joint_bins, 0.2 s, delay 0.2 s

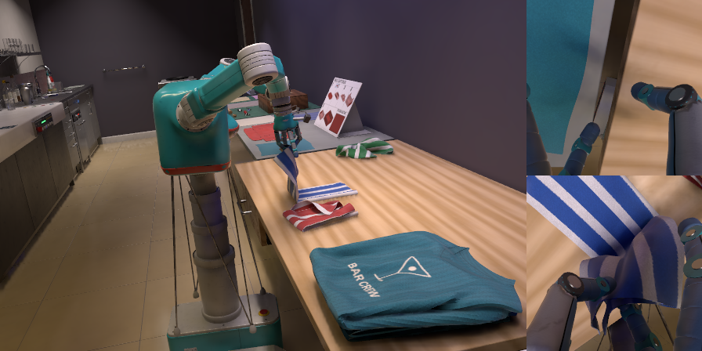R joints 110 74 -100 138 97 -68 -104, 331 -228 968, 9 0 -100, -99 -11 -9, 0, tips 0 -7 120, 75 0 122, 0 4 119, -75 0 122. L joints 78 93 -92 126 87 -54 -157, 387 364 882, 17 -13 -98, 88 -42 21, 46, tips 0 30 123, 96 0 108, 0 -29 123, -96 0 108. Torso joints 410. Base. Camera 166 -1790 1357, 4 96 -29, 99 -7 -11

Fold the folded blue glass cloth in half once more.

128 129 128 128 128 128 129 0 128 128 128 128 128 128 128 128 128 128 128 128 128 127 128 127 129 128 128 93 128 128 128 128 128 128 128 128 128 128 128 128 128 128 128 128
